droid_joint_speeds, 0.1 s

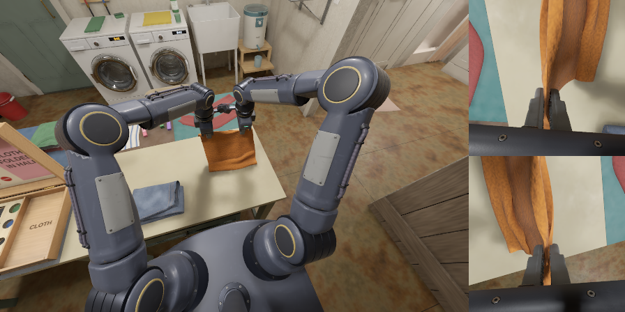R joints 2 33 12 92 -35 55 -55, 530 -198 999, 14 -2 -99, 98 -15 14, 8. L joints -21 55 17 71 -39 64 -48, 550 -52 995, 14 -2 -99, -98 15 -14, 6. Torso joints 554. Base. Head -16 56. Camera 42 -21 1556, 54 -16 -83, -28 -96 0

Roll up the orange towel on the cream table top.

[-0.07, -0.08, 0.08, -0.30, 0.04, 0.20, -0.18, 0.95, -0.06, -0.13, -0.02, -0.22, 0.01, 0.19, -0.01, 0.93, 0.000, 0.000, 0.000, 0.00, 0.00, 0.00]
